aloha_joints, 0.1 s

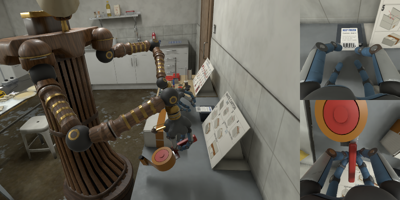R joints 26 62 -66 87 56 -98 -38, 796 -76 918, 16 11 -98, 4 99 12, 13, tips 0 -14 176, 26 9 176, 15 19 173, -10 -5 173. L joints 72 92 -125 127 14 -65 -118, 665 445 863, 69 27 -67, 70 -49 53, 65, tips 0 34 179, 46 0 179, 0 -50 179, -34 0 179. Torso joints 296. Base. Camera 1066 -782 1544, -47 77 -43, 87 49 -7
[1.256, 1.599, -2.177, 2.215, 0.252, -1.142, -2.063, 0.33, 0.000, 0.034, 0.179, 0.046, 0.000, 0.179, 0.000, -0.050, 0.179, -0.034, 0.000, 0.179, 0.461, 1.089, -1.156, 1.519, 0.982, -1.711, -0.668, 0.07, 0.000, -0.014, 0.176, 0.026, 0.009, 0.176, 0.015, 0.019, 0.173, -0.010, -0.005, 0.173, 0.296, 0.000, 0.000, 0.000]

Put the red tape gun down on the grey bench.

[1.256, 1.599, -2.177, 2.217, 0.252, -1.147, -2.062, 0.28, 0.000, 0.034, 0.179, 0.035, 0.000, 0.179, 0.000, -0.038, 0.179, -0.035, 0.000, 0.179, 0.456, 1.095, -1.157, 1.514, 0.983, -1.719, -0.666, 0.00, 0.004, 0.007, 0.161, -0.012, -0.001, 0.149, -0.004, -0.011, 0.152, 0.019, 0.006, 0.150, 0.296, 0.000, 0.000, -0.001]
